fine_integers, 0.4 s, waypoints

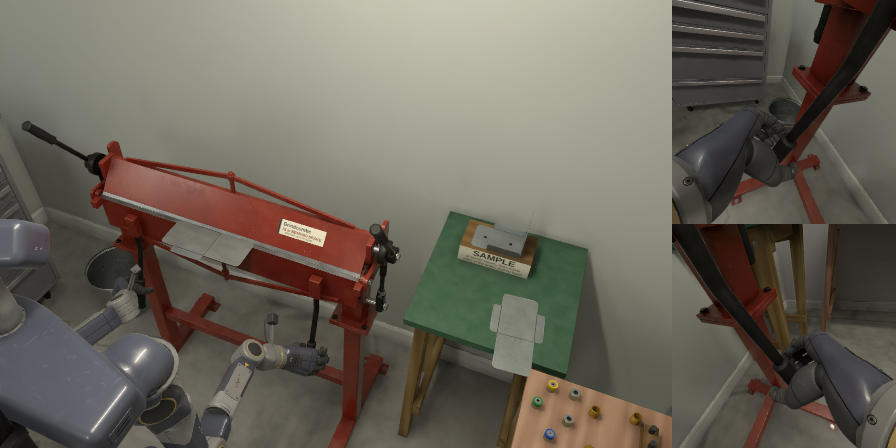R 565 -288 537, 72 7 -69, 8 -100 -2, 40, tips 15 19 125, 21 74 125, 4 75 125, -13 75 122, -28 77 109. L 563 285 542, 72 -8 -69, -8 -100 3, 40, tips 15 -19 124, 21 -74 126, 4 -75 125, -12 -75 122, -28 -77 109. Base. Camera -290 -723 1945, 66 28 -69, 39 -92 0
56549,-28788,53719,-28424,-988,-12057,3978,1540,1944,12485,2134,7394,12490,423,7450,12526,-1255,7503,12190,-2769,7674,10948,56283,28525,54247,28350,-1017,12046,4013,1483,-1935,12392,2095,-7437,12551,356,-7459,12508,-1238,-7523,12166,-2780,-7665,10941,0,0,0

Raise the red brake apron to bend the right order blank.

56518,-28748,53748,-28414,-984,-12027,3925,1553,1952,12487,2155,7419,12459,356,7458,12556,-1253,7520,12194,-2763,7680,10948,56750,28459,53851,28353,-1007,11986,4018,1446,-1860,12433,2160,-7383,12556,359,-7464,12504,-1235,-7528,12163,-2787,-7647,10942,-2,-3,0
